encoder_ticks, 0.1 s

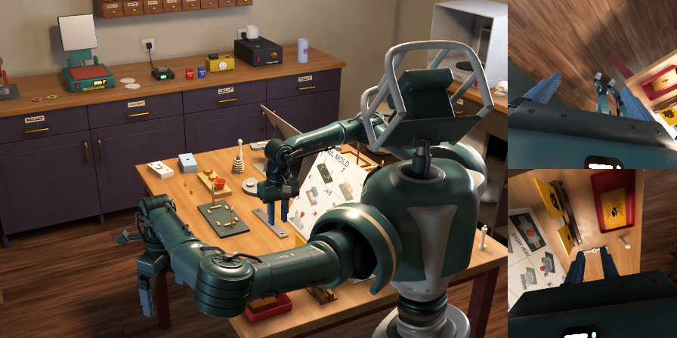R joints 93 22 -94 95 -87 87 97, 451 -47 211, 0 0 -100, 40 92 0, 28. L joints -19 105 20 109 103 -86 38, 380 427 266, 0 0 -100, 26 -97 0, 110. Torso joints 502. Base. Camera -427 1039 1053, 60 -67 -44, -75 -66 -1
3108,2302,983,3133,1056,3041,3147,28,1829,3241,2277,3285,3224,1074,2484,110,502,0,0,2048

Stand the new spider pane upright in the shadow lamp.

3105,2356,960,3195,1044,3018,3151,26,1829,3241,2277,3285,3224,1074,2484,110,502,0,0,2048
